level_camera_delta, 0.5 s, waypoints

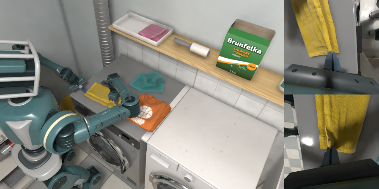R -154 1106 917, 0 100 0, 29 0 96, 4. L -378 1110 1020, 32 93 20, -80 37 -46, 2. Base. Camera 1998, 1 75 66, 100 -1 0

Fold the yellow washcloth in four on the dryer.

R489503483500497500501 L489504483503502498501 B500500500
